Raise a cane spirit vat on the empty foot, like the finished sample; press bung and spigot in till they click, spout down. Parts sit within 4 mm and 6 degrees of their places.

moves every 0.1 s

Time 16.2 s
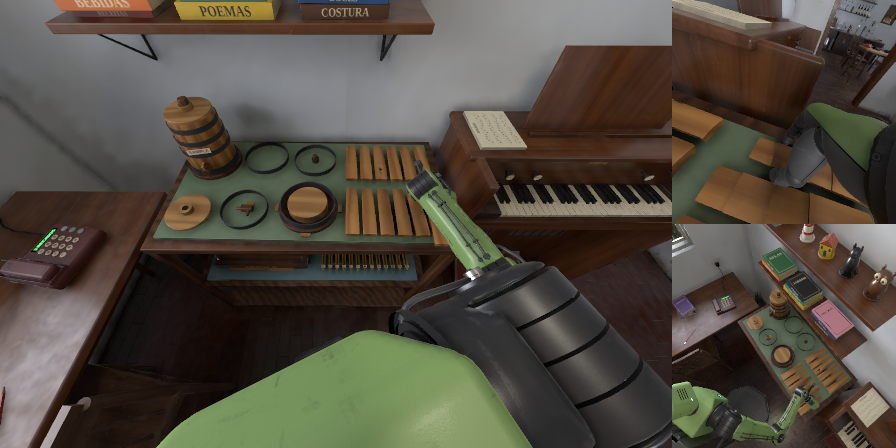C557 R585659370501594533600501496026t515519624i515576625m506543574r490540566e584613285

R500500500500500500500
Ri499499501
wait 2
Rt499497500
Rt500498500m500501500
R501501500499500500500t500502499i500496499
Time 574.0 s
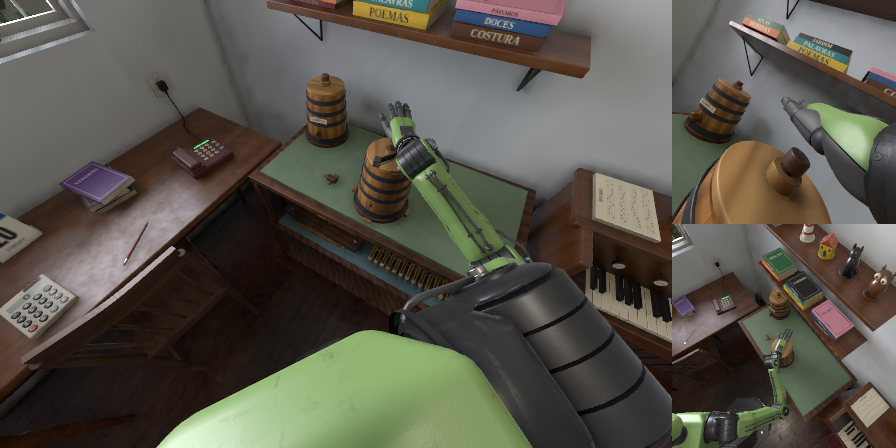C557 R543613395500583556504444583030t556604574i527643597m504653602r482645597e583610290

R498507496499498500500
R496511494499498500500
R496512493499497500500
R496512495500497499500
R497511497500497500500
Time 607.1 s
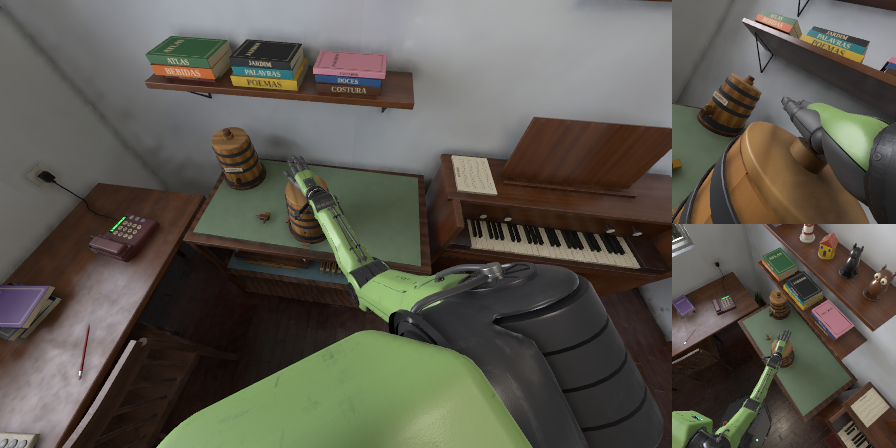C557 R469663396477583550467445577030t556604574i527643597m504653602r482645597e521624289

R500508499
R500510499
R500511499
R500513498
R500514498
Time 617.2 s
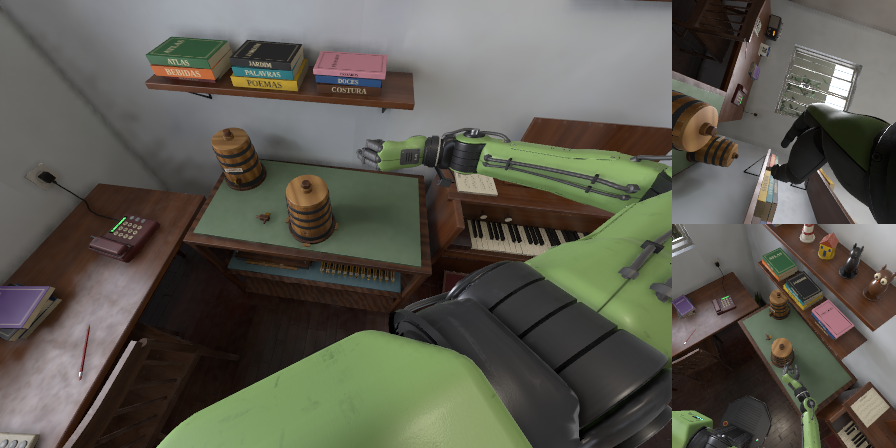C557 R521595365445531577417489445018t515524624i515570625m506543574r490540566e612557292

B536501519
B547501525
B555501528
B559502531
R499499499 B559502532
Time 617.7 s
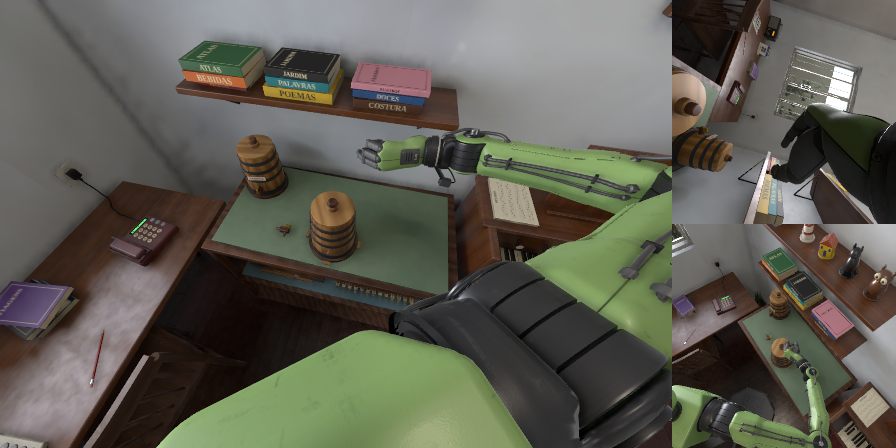C557 R521596365445531577417489445018t515524624i515570625m506543574r490540566e613557290

B556502528
B550501524
B540501520
B528501515
B515500508
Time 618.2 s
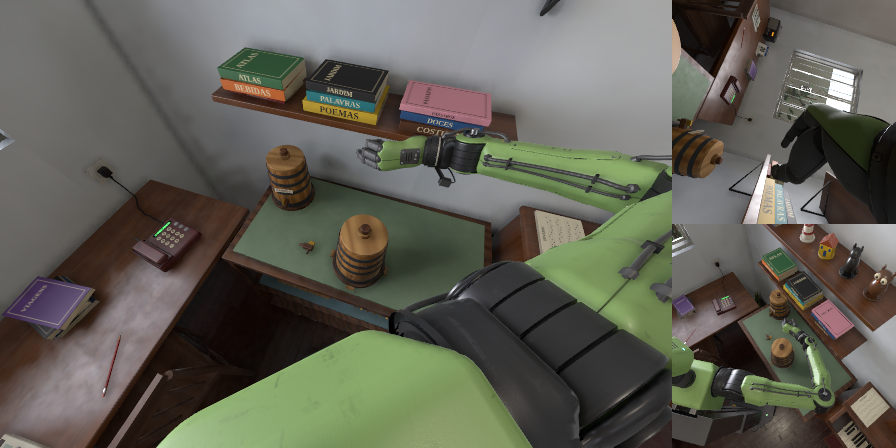C557 R521596365445532577417489445018t515524624i515570625m506543574r490540566e613557289

B504500504
B499500512
B499500527
B500500541
B500500552
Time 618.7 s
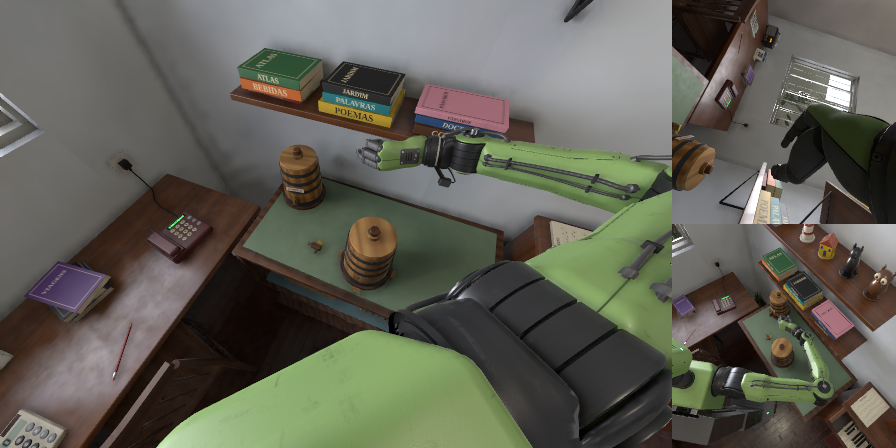C557 R521595365445531578417489445018t515524624i515570625m506543574r490540566e612557292

R497501502 B500500560
B500500566
B500500571
B500500574
B500500574
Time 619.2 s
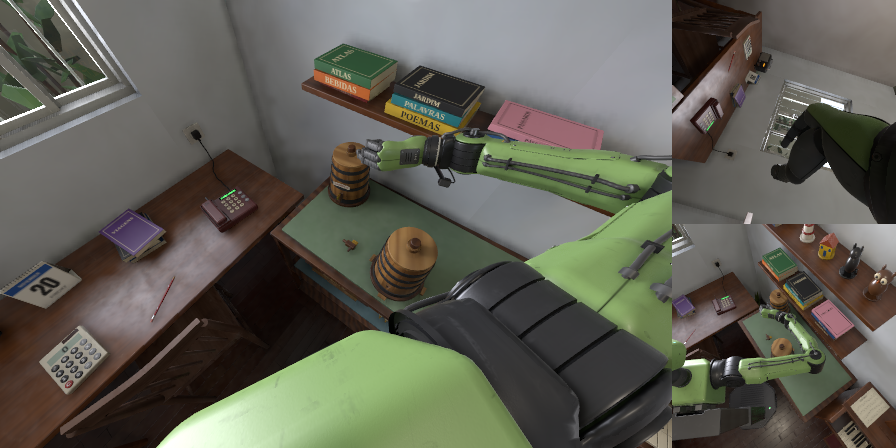C557 R521595365445531577417489445018t515524624i515570625m506543574r490540566e612557291

B500500571
B500500567
B500500560
B500500551
B500500540
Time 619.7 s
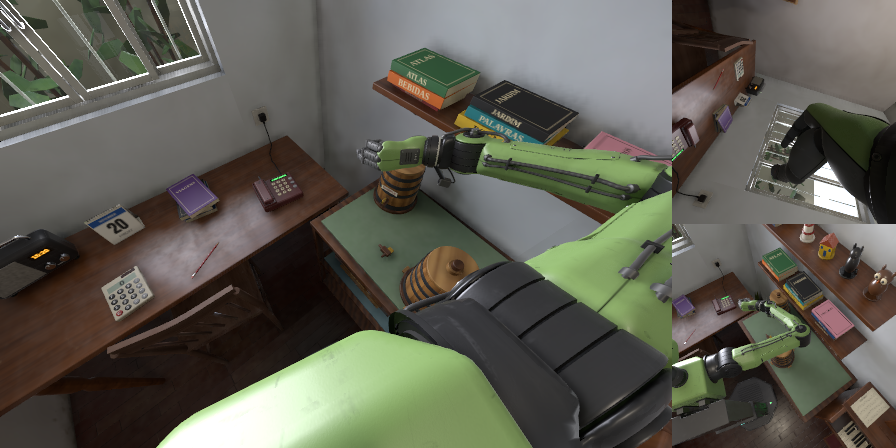C557 R521596365445531577417489445018t515524624i515570625m506543574r490540566e613557291

B500500527
R501500500 B500500514
hold
hold
hold
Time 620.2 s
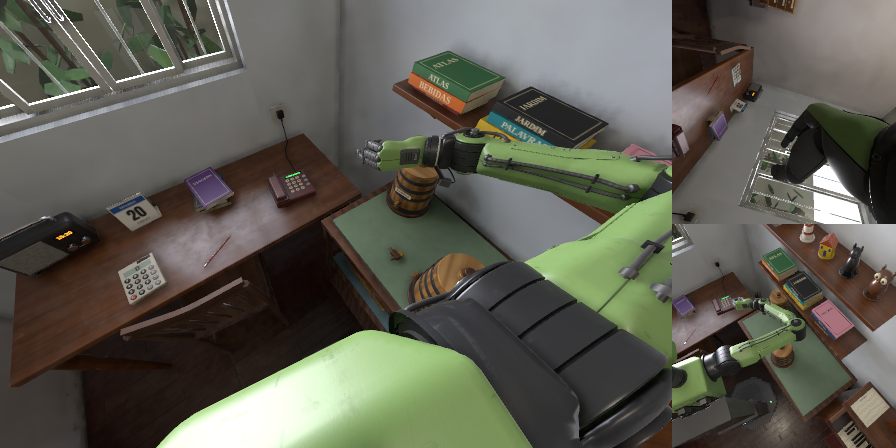C557 R521596365445531577417489445018t515524624i515570625m506543574r490540566e613557291

hold
R500500501
hold
hold
hold
R500501500
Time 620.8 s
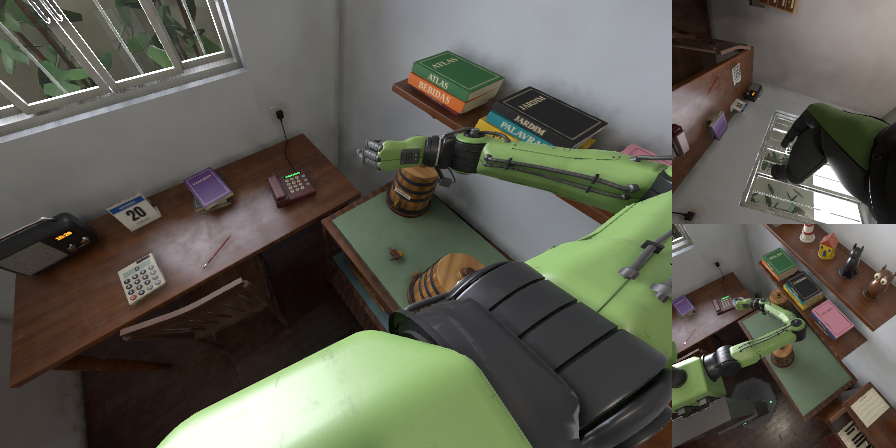C557 R521596365445531577417489445018t515524624i515570625m506543574r490540566e613557291

R500504500e500504500
R499509500e500509500
R499513500e500514500
R500516500e500517500
R500520500e500520499
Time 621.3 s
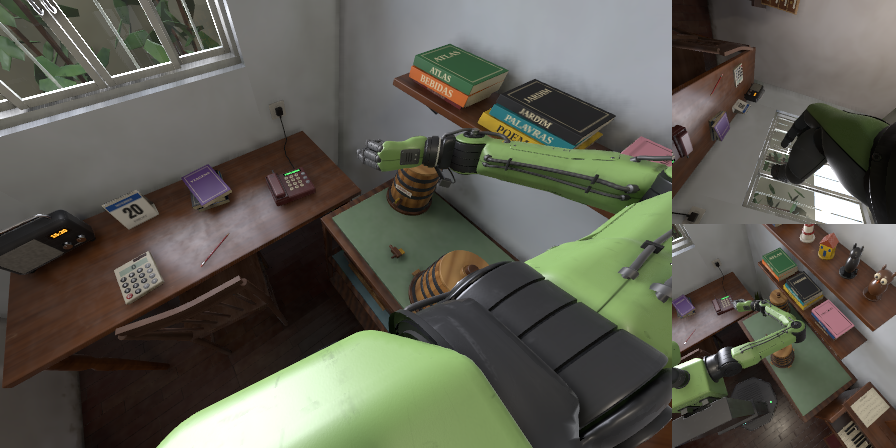C557 R521596365445531577417489445018t515524624i515570625m506543574r490540566e613557291

R500525500e500523499
R499527500e500525499
R499525501e500523499
R499522501e500521500
R499522501e500521500
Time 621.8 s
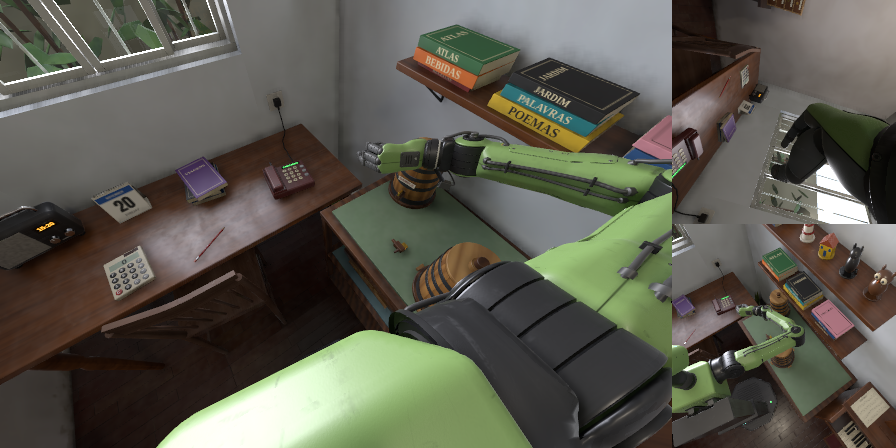C557 R522597365445531578417489446018t515524624i515570625m506543574r490540566e613558290

R498522501e500522500
R499522501e500522500
R499522501e500521500
R499524501e500522500
R499524501e500523499
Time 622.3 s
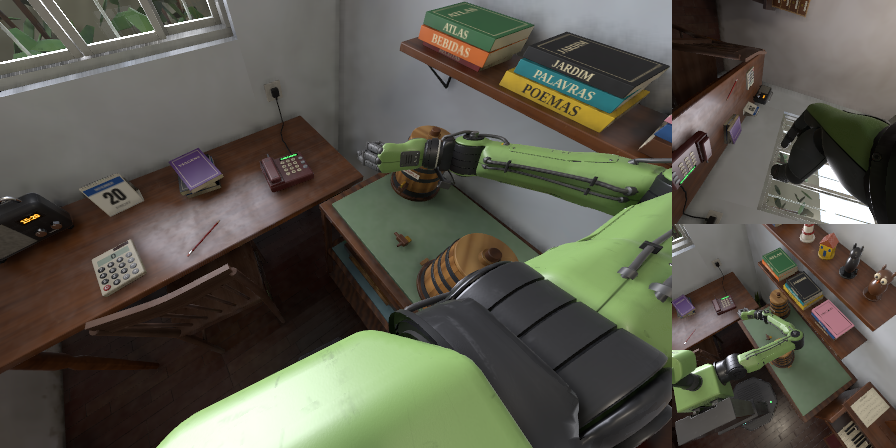C557 R522597365446531578417489446018t515524624i515570625m506543574r490540566e613558291

R498523501e500522500
R498522501e500522500
R499522501e500521500
R499522501e500521500
R499522501e500522500
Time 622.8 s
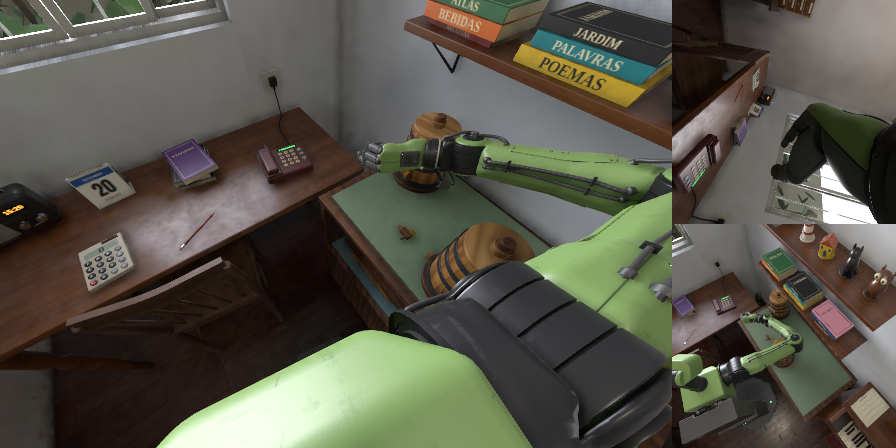C557 R522597365445531578417489446018t515524624i515570625m506543574r490540566e613558291

R499523501e500522500
R499523501e500522500
R499523501e500522500
R499522501e500522500
R499522501e500522500
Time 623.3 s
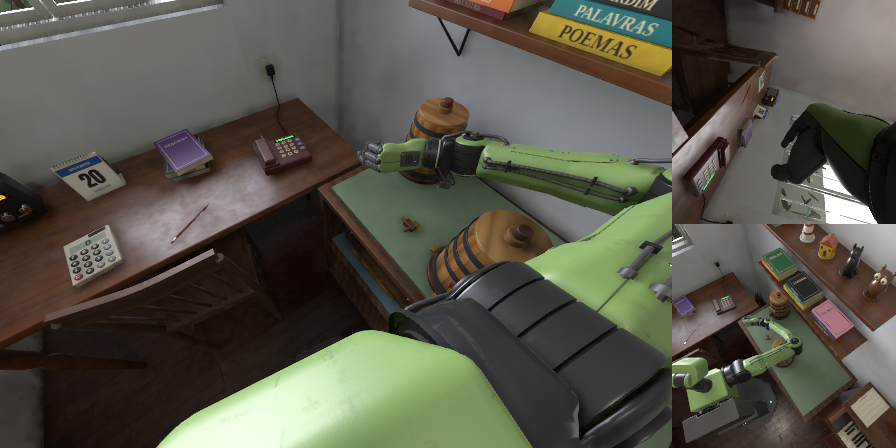C557 R522597365445531578417489446018t515524624i515570625m506543574r490540566e613558291

R499521501e500521500
R499518501e500519501
R499514500e500515501
R499509500e500510500
hold
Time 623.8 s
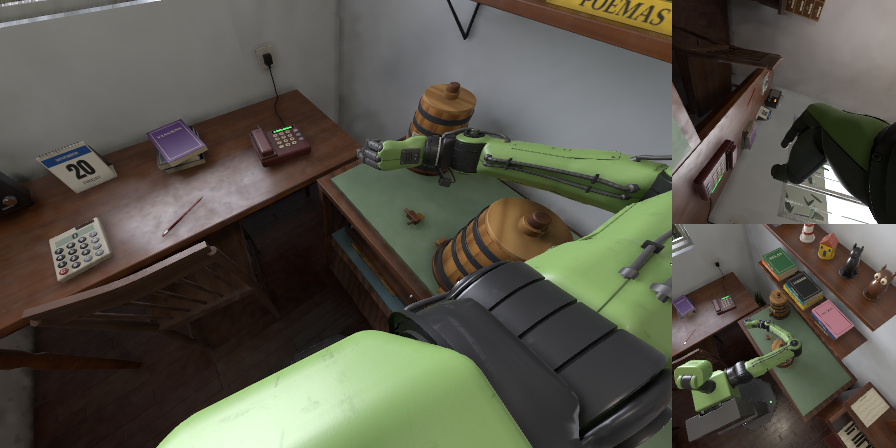C557 R521595365445531577417489445018t515524624i515570625m506543574r490540566e613557291

hold
R500501499
hold
hold
R501504497499498499500
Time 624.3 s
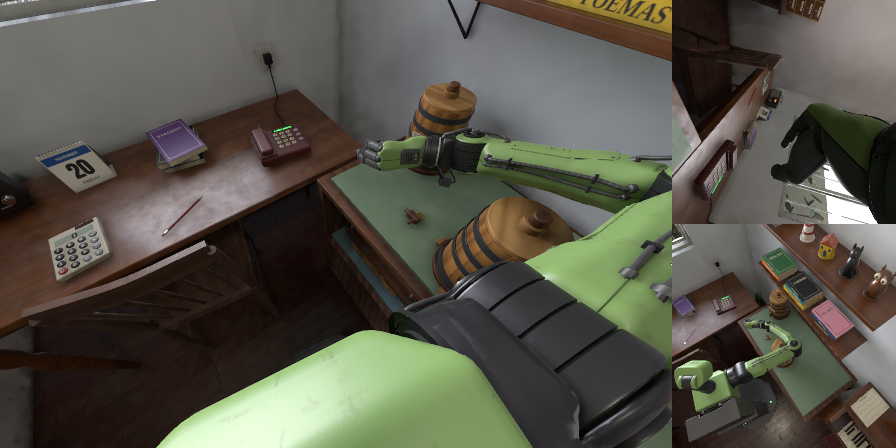C557 R521596365445531577417489445018t515524624i515570625m506543574r490540566e613557291

R503509493497496497500
R506516490494494495500
R510521487492492494500
R517527486491491493500
R524531486490491493500
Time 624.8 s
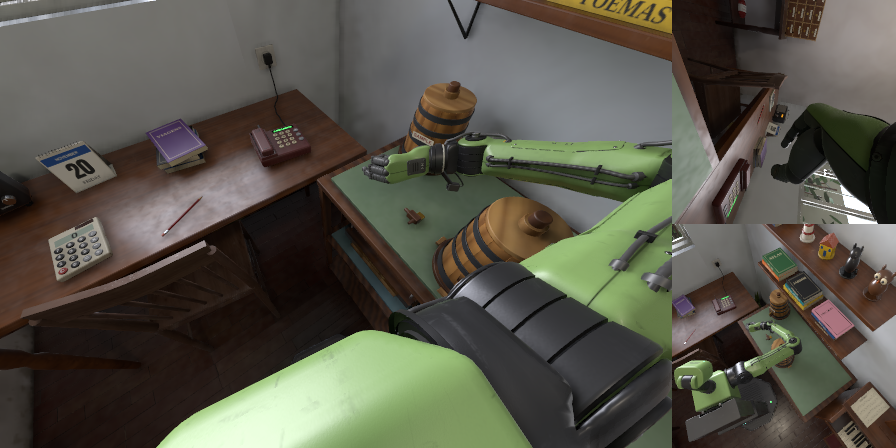C557 R526606359440545566423490437018t515524624i515570625m506543574r490540566e612551293

R529531487489492493500
R532530488489494493500
R534528489489495492500
R536526490490495492500
R537524490490495492500
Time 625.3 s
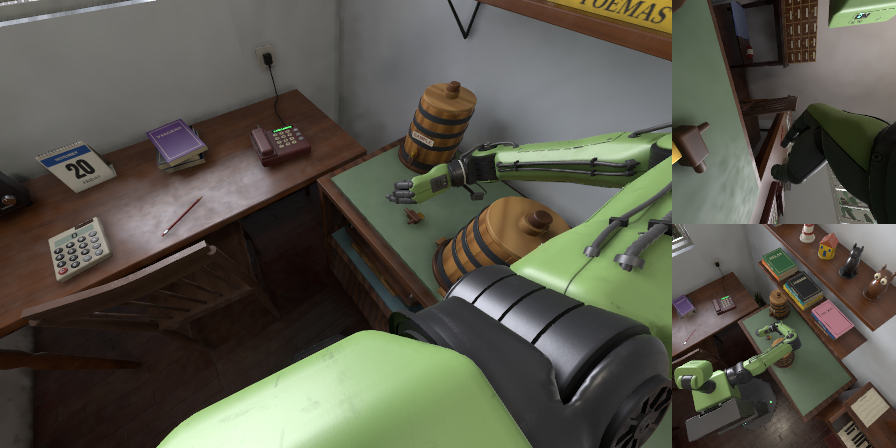C557 R544623352440564548430486430018t515524624i515570625m506543574r490540566e609546297

R537521490490496493500
R533516491491497494500
R528512492493497494500
R519508495495498496500
R511504497497499497500
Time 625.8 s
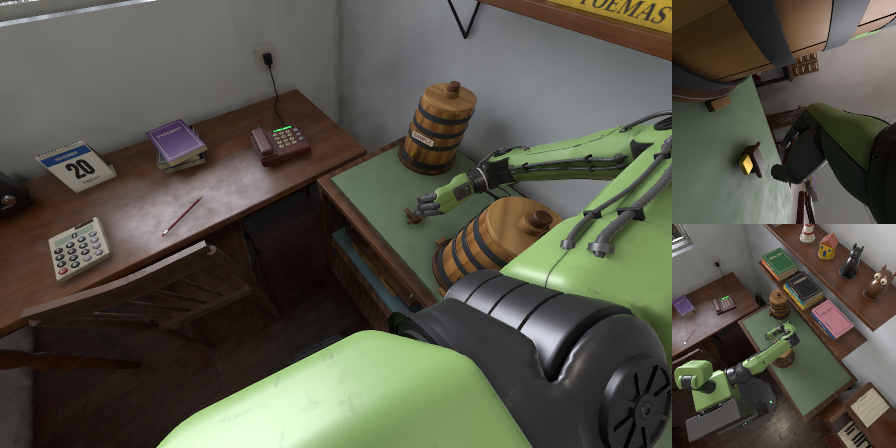C557 R561631346444575535432483429018t515524624i515570625m506543574r490540566e607545301

hold
R501500500
hold
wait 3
R499500499
hold
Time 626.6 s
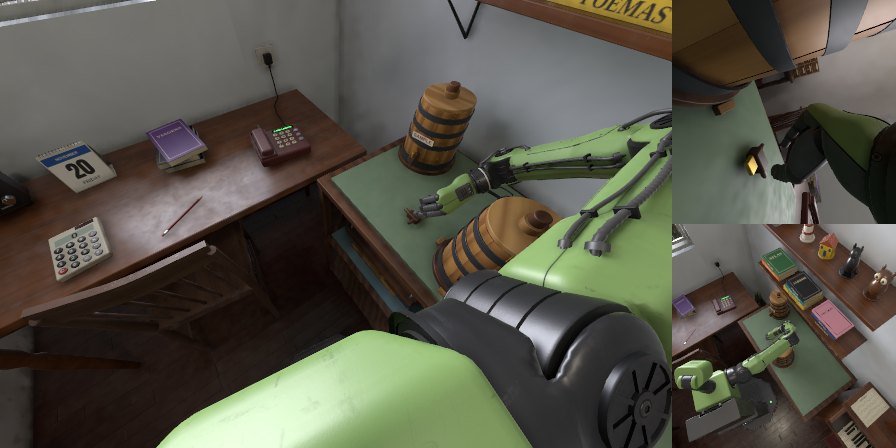C557 R562632346445577533432483428018t515524624i515570625m506543574r490540566e606545302

hold
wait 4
R498502501501500499500
R496505503502501497500
R495507505503502496500
R495508505503502495500
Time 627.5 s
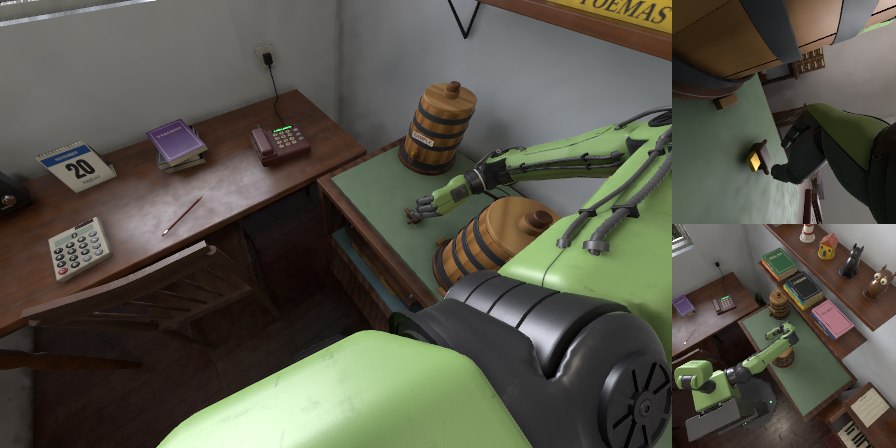C557 R560634348449578537430488429018t515524624i515570625m506543574r490540566e606544302

R495509504503502495500
R496510503503503496500
R498509502503503497500
R499508501503502497500
R499507500502501497500
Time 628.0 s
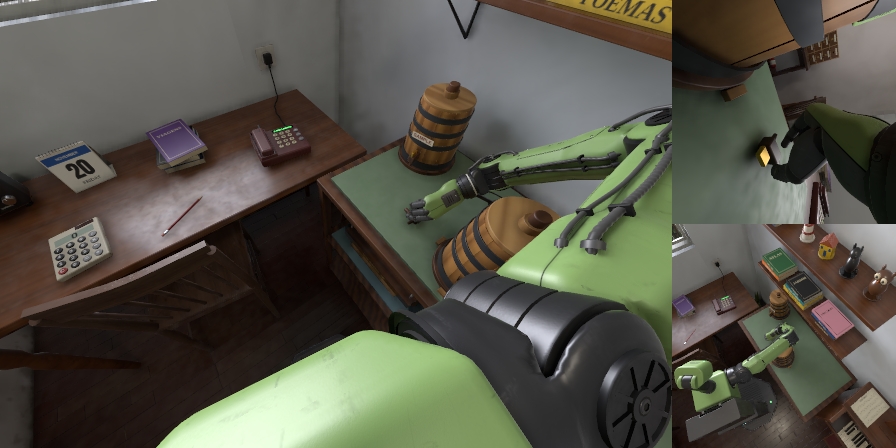C557 R559639349457579543427497432018t515524624i515570625m506543574r490540566e605544303

R499506499501501498500
R500504499
R501503498
hold
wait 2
Rt500505500i500495500
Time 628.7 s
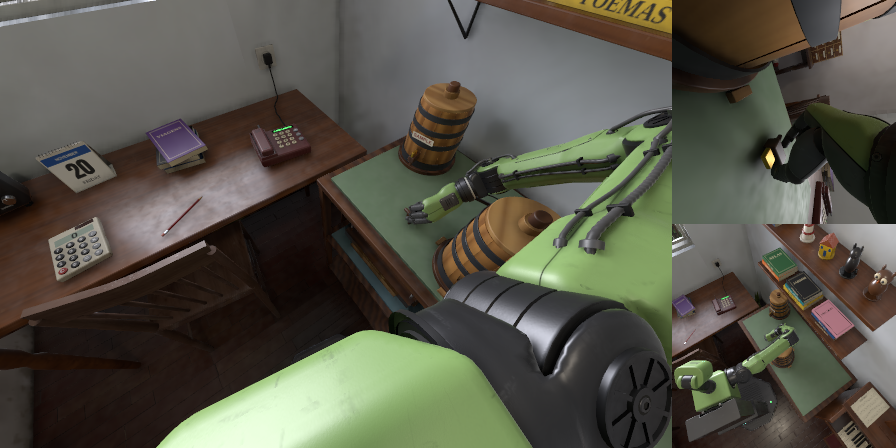C557 R559641348458579544426499433018t515524624i515570625m506543574r490540566e606545303

hold
Rt500505500i500495500
Rt500505500i500494500
Rt500504500i500495500
Rt500500499i500498500
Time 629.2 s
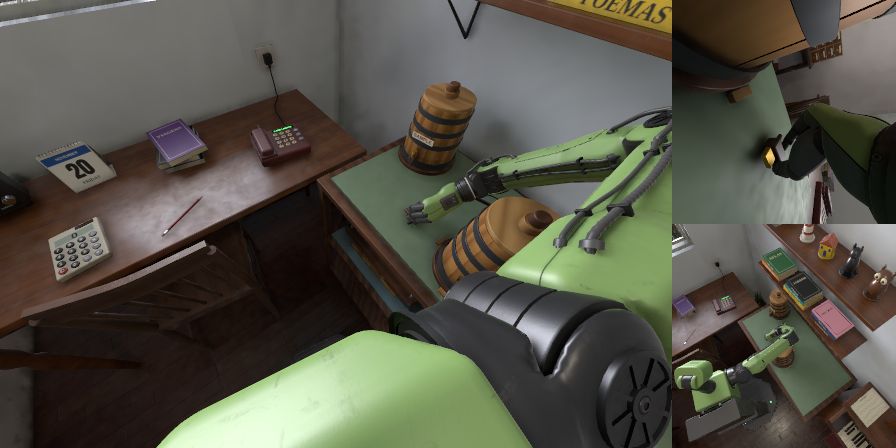C557 R559641348458579544426499433010t515529625i515564626m506543574r490540566e606545303

Rt501506498i501493498m500500499r500500499
Rt501513496i502487495m500500497r500500497
Rt502518495i503483494
Rm500500497r500500497
Rt502518495i502485495m500500497r500500497
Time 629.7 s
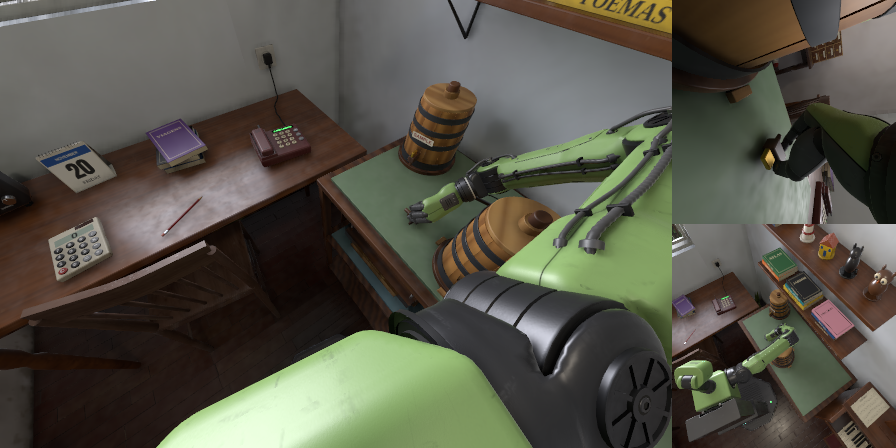C557 R559641348458579544426499433008t515530624i517562625m506544571r490540563e605545303

Rm500500497
Rm500500497r500500497
hold
Rm500500497r500500497
R500497500499500501500
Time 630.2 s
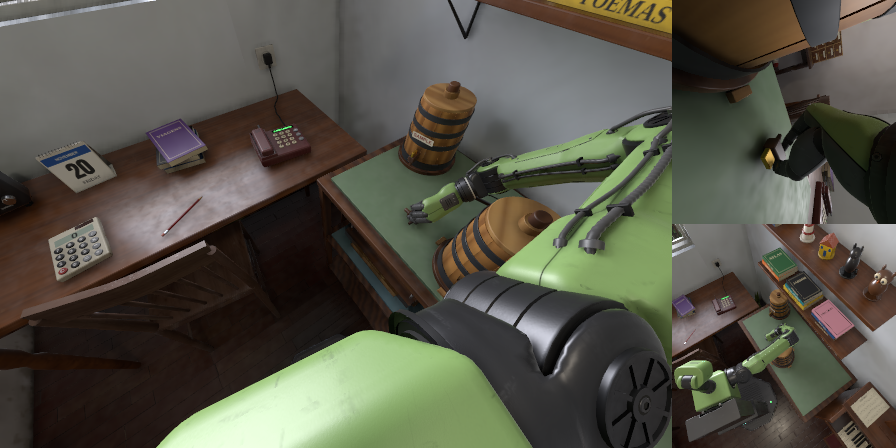C557 R559641348458579544426498432008t515530624i516562625m506544567r490541559e606545303

R500493500498499502500
R501487501497497504500m500500497r500501498
R501481501496496506500
R498484499498494505500
R492496495503491501500m500501499r499501499
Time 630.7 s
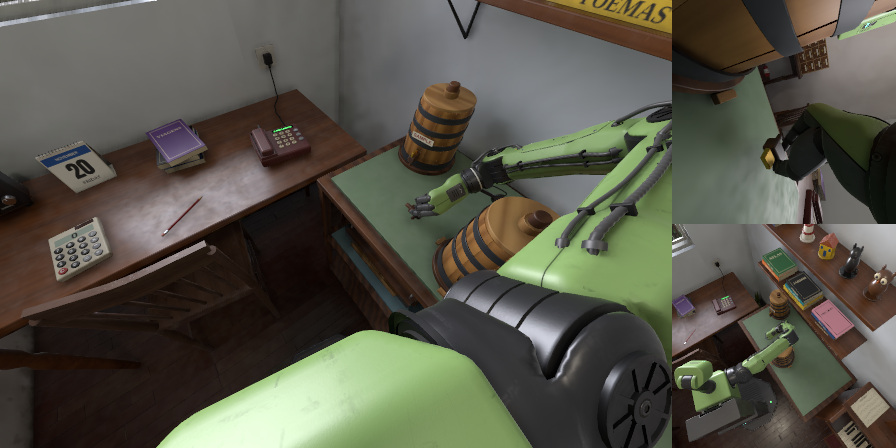C557 R559634348449578537432491427008t515530624i516562625m506544563r490542556e605543303

R483502493505491499500
R472499492504494500500
R473496495504499501500
R484497502504503501500
R495500505503505501500
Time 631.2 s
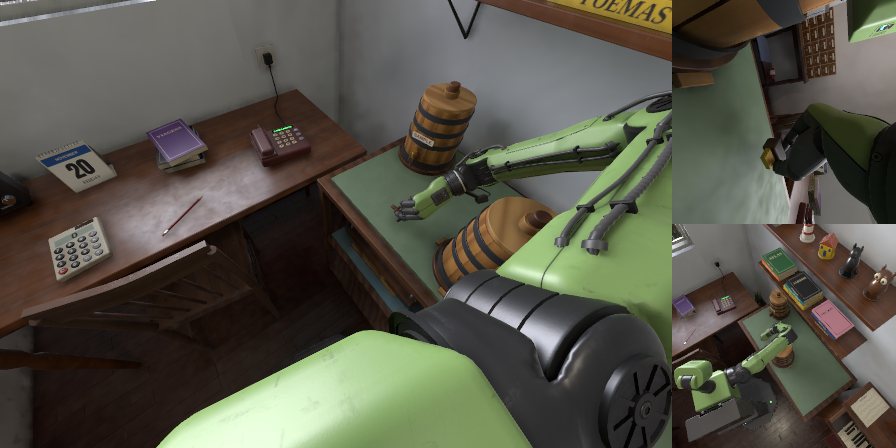C557 R548633347448574541435497424008t515530624i516562625m506545563r489542556e604541305

R499501505502504501500
R500501503502502501500
R500500501501501500500
hold
hold
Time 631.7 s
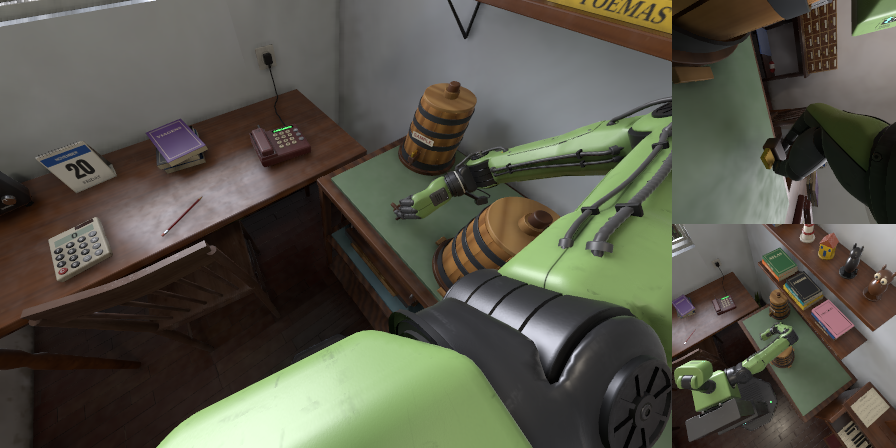C557 R548634348448573544433498426008t515530624i516562625m506545563r489542556e605542304

hold
R500499500
R499496500e500496500
R499491500e500491500
R500486499e500486500
R500483499e500483500
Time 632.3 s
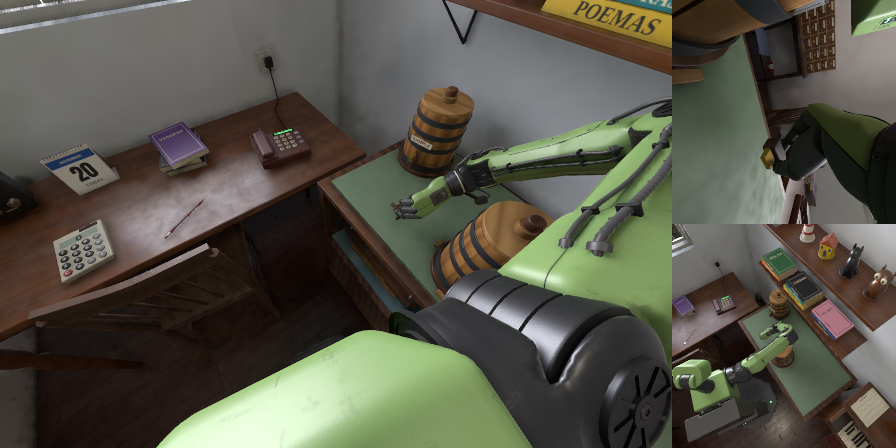C557 R548633348448573544433498426008t515530624i516562625m506545563r489542556e605543304

R500479499e500481500
R500475500e500478500
R500472500e499477501
R500473499e500477500
R500475499e500478500
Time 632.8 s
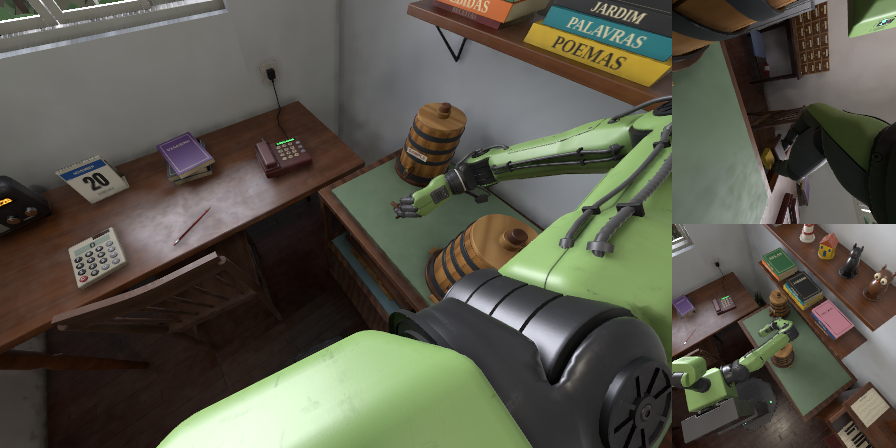C557 R548632348447573543434496425008t515530624i516562625m506545563r489542556e605543304

R501477498e500478500
R501478498e500479500
R500476498e500478500
R500475499e500478500
R500476499e500478500
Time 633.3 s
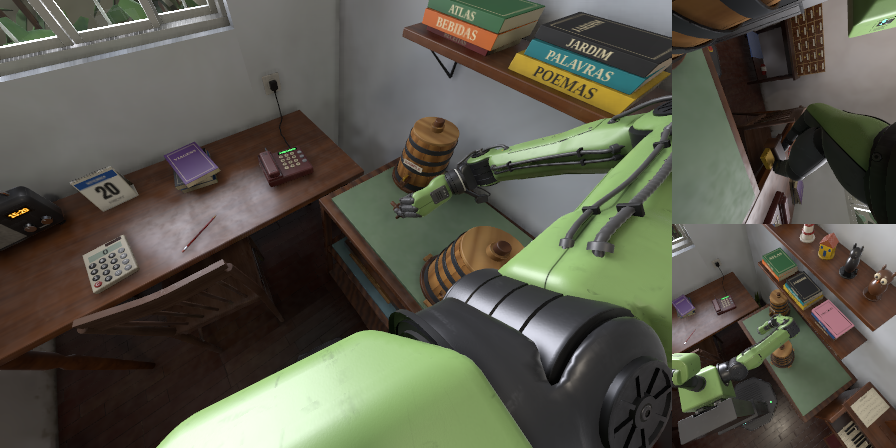C557 R548632348447573543434497425008t515530624i516562625m506545563r489542556e605543304

R501476498e500478500
R501476498e500478500
R500476498e500478500
R500477498e500478500
R500477499e500478500
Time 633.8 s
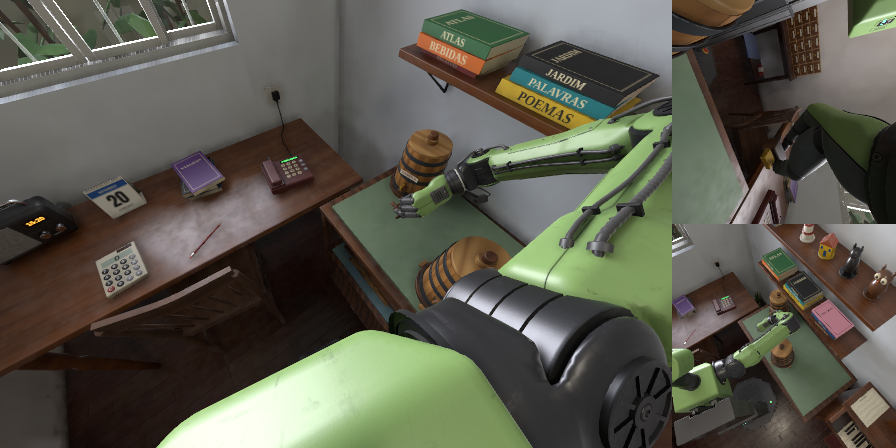C557 R548632348447573543434497425008t515530624i516562625m506545563r489542556e605543304

R501476499e500478500
R500476499e500478500
R500477498e500478500
R500476498e500478500
R501476498e500478500
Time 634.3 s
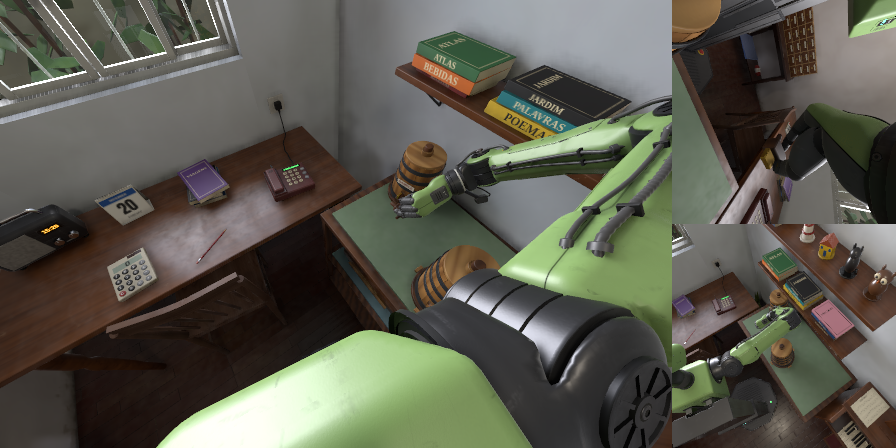C557 R548632348447573543434497425008t515530624i516562625m506545563r489542556e605543304

R501476499e500478500
R500476499e500478500
R500478499e500479500
R500483498e500480500
R500488498e500485500
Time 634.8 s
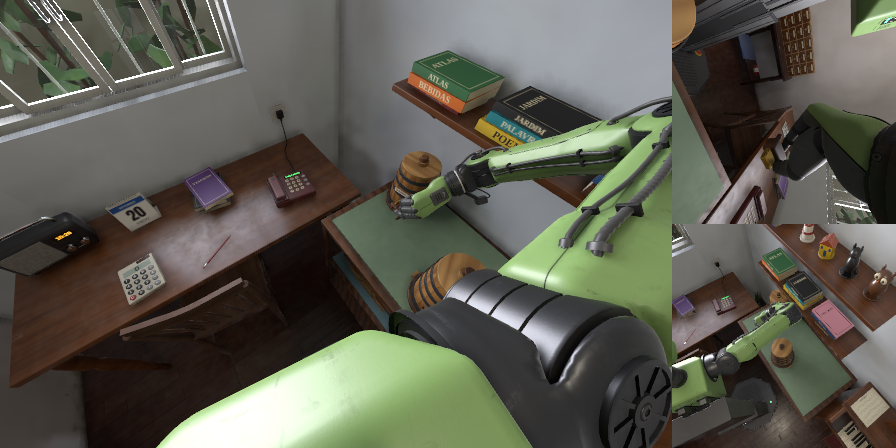C557 R548634348448573544433498426008t515530624i516562625m506545563r489542556e605543304

R500492499e500492500
hold
hold
hold
hold
B500500501
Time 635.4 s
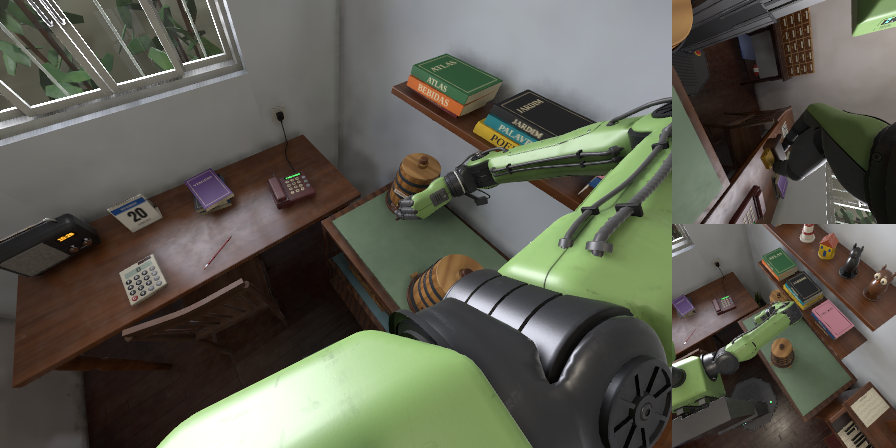C557 R548634347448573544433498426008t515530624i516562625m506545563r489542556e605542303

B500500506
B500500512
B500500512
B501500509
B504500516
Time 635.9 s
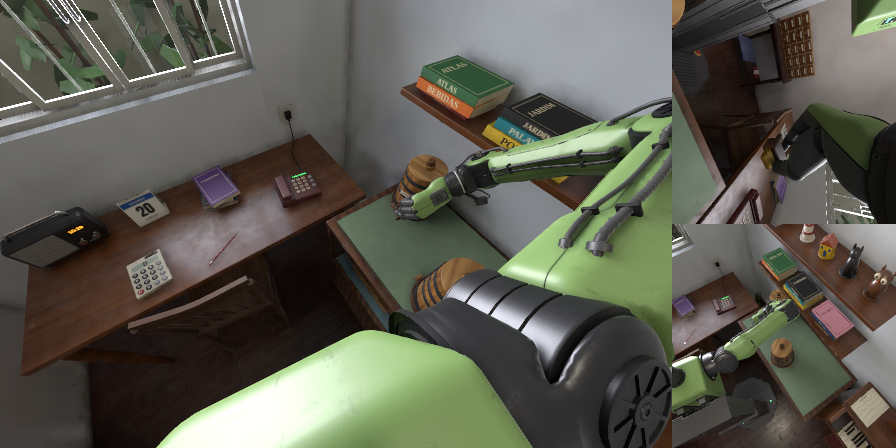C557 R548634348448573544433498426008t515530624i516562625m506545563r489542556e605542303

R499499500 B509500532
B513501548
B516501558
B517501562
B517501560
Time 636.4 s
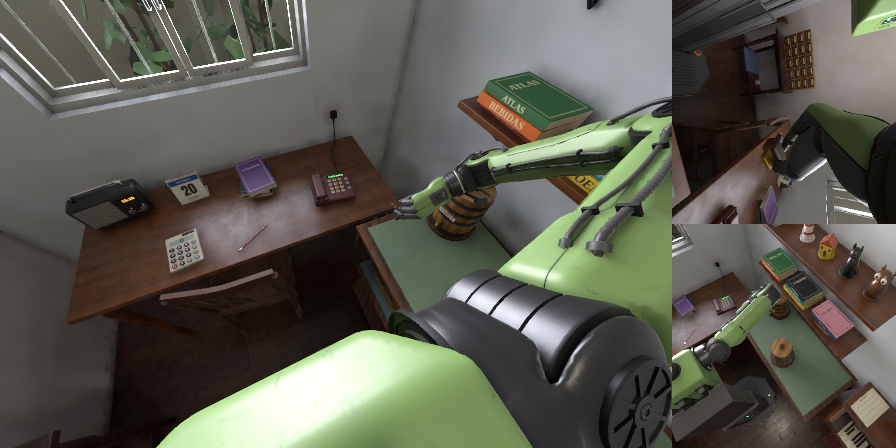C557 R548634347448573544433498426008t515530624i516562625m506545563r489542556e607542299

B515501553
B511500539
B506500522
hold
R503499498
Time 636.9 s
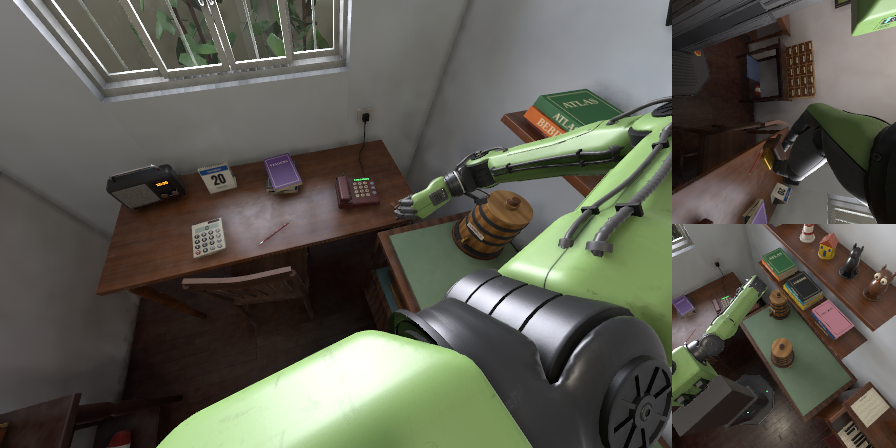C557 R548634347448574544433498426008t515530624i516562625m506545563r489542556e605542303

hold
R500500500
hold
hold
hold
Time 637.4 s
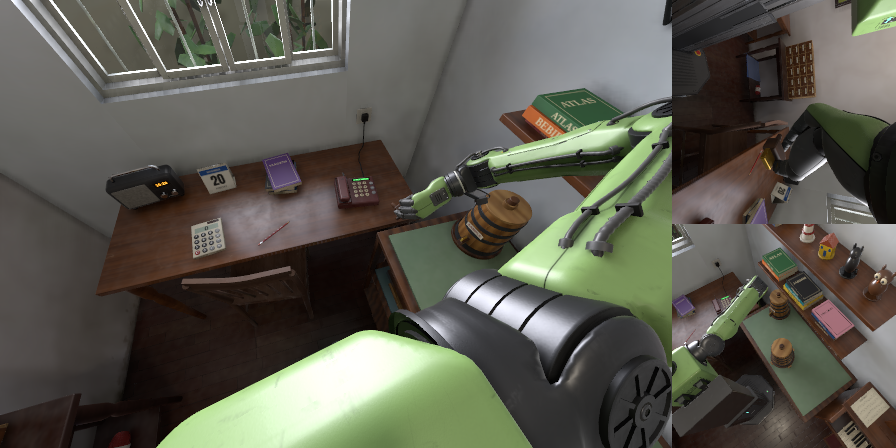C557 R548634348449573544433498426008t515530624i516562625m506545563r489542556e605542303

hold
R501501502502502500500
R501502506504503499500
R503504509506505499500
R505506512507507499500
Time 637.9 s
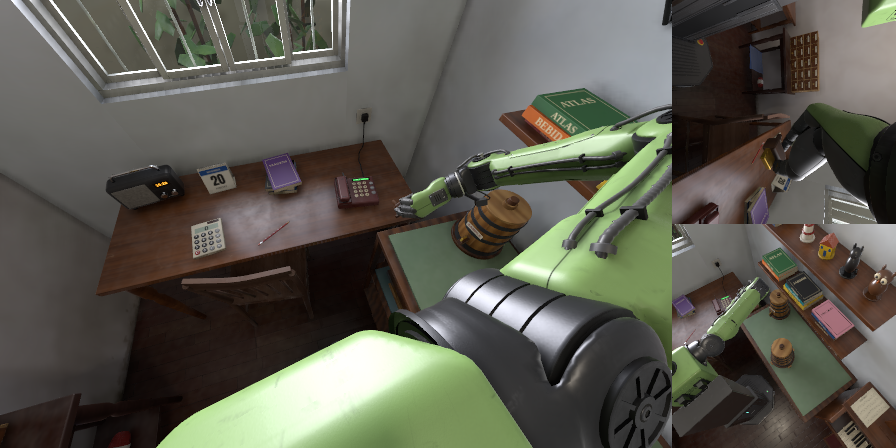C557 R549635351452571552429503430008t515530624i516562625m506545563r489542556e606543302

R509508515509509498500
R513509518511511497500
R517510520511513496500
R519511520511514495500
R521512518511514494500
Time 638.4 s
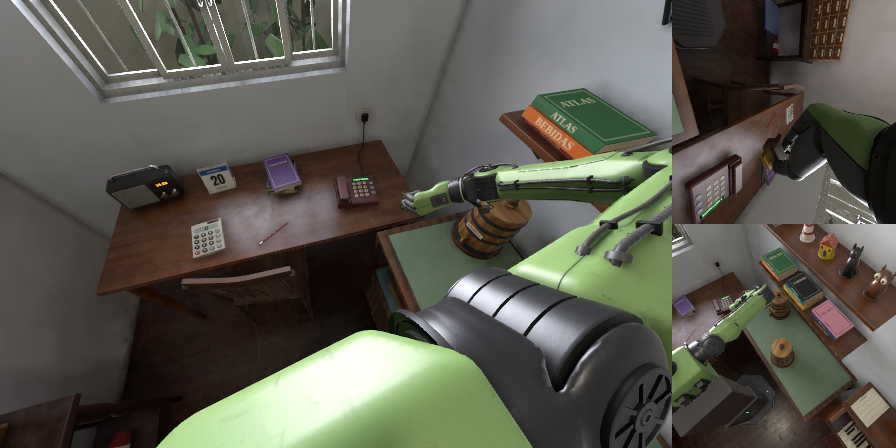C557 R559640362472561574416521450008t515530624i516562625m506545563r489542556e611550295

R523512517510515494500
R526512515508516494500
R527513512507516493500
R527513510506516492500
R527512507505516492500
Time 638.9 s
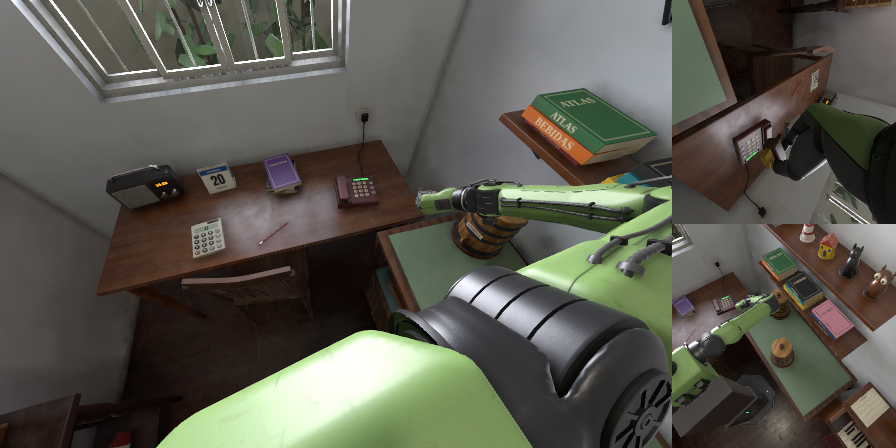C557 R575647370503551586409538481008t515530624i516562625m506545563r489542556e614560287

R528513505504516493500
R529513502504517493500
R530514499503517493500
R530515497502517493500
R529516494502517493500
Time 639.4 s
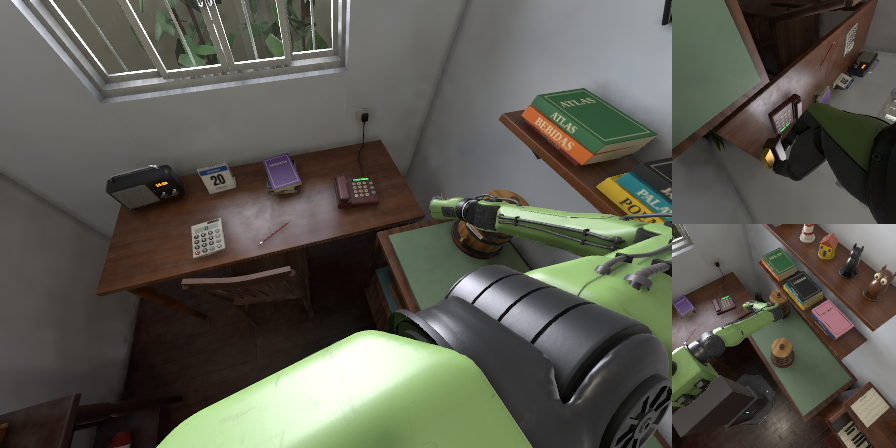C557 R593654369537544582414550512008t515530624i516562625m506545563r489542556e615570279

R529516492501517493500
R528516488499517493500
R527516486498517493500
R526517483498517493500
R525517481497517493500
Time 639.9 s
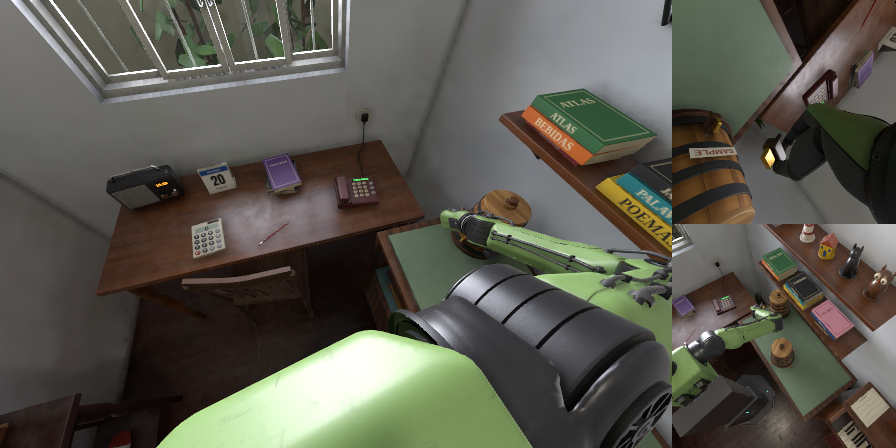C557 R609664361566539564429561536008t515530624i516562625m506545563r489542556e614582270

R523517478496517493500
R521517476495517493500
R518517473494516493500
R516518471494516493500
R513518469493516494500t503518494i502485495r500501500
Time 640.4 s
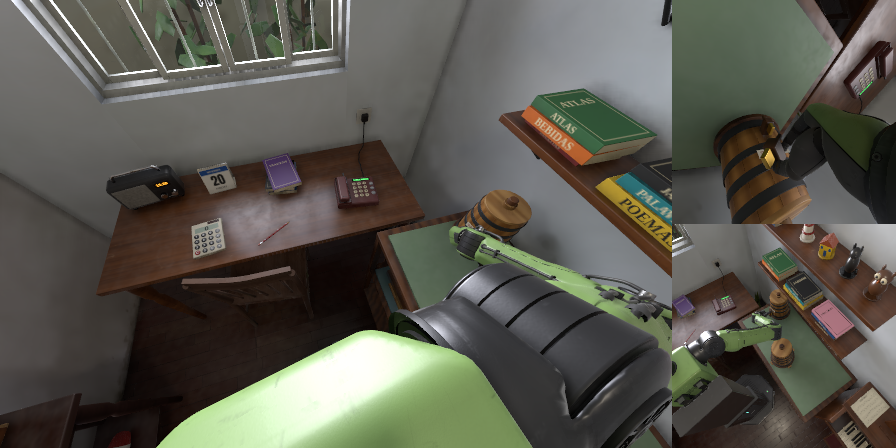C557 R621673345587534536451573548008t515530624i516562625m506545563r489542556e609593263

R511517467492516494500
R508517466491515494500
R504517465491515495500
R500516464490514495500
R496515464489514496500
